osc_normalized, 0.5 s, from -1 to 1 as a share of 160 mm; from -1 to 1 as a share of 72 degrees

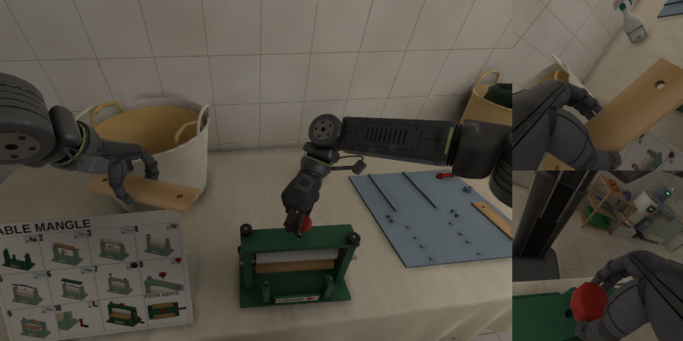R 455 -131 251, -2 -1 -100, -73 69 1, 44, tips 12 11 105, 20 68 106, 4 68 105, -9 36 47, -18 35 43. L 450 180 382, -1 -1 -100, -93 36 0, 47, tips 13 -10 104, 20 -70 105, 5 -70 105, -8 -36 47, -18 -35 43. Base. Camera 140 -6 663, 77 -6 -63, -7 -100 0

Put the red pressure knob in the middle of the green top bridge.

[0.004, -0.001, -0.051, -0.008, -0.005, 0.000, 0.28, 0.000, 0.000, 0.000, 0.000, 0.000, 0.000, 0.000, 0.000, 0.000, 0.000, 0.000, 0.000, 0.000, 0.000, 0.000, 0.000, 0.000, 0.000, 0.000, 0.000, 0.000, 0.20, 0.000, 0.000, 0.000, 0.000, 0.000, 0.000, 0.000, 0.000, 0.000, 0.000, 0.000, 0.000, 0.000, 0.000, 0.000, 0.000, 0.000, 0.000]
